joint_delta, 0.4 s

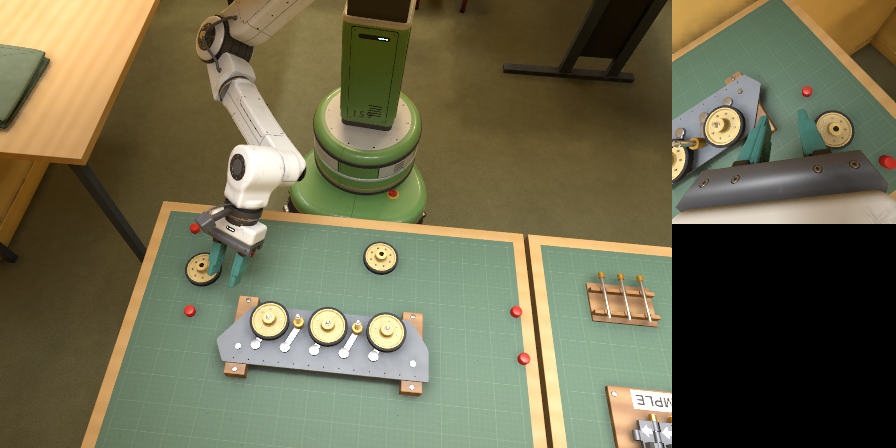R joints -94 -51 64 117 10 -71 -115, 816 -166 99, 59 -20 -78, -32 -95 0, 39. Torso joints 572. Base. Camera 1162 107 949, -50 -9 -86, -20 98 1

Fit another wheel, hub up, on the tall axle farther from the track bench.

R592507473473475528514500
